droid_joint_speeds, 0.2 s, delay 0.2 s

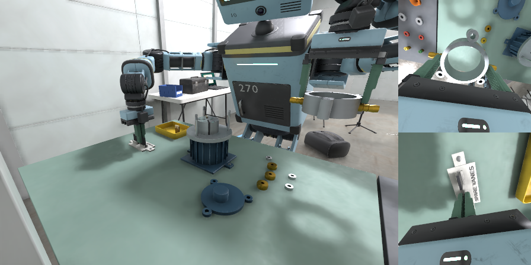R joints 123 41 -107 86 -86 76 -45, 572 -258 35, -1 0 -100, -100 0 1, 4. L joints 132 62 -79 119 106 -106 60, 418 294 243, 1 0 -100, 1 -100 0, 104. Torso joints 380. Base. Camera 915 335 311, -71 -61 -36, -65 76 -1

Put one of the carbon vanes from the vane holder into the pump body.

[0.08, 0.02, 0.04, 0.03, 0.04, 0.09, 0.00, 1.00, 0.00, 0.00, 0.00, 0.00, 0.00, 0.00, 0.00, 0.18, 0.000, 0.000, 0.000, 0.00]
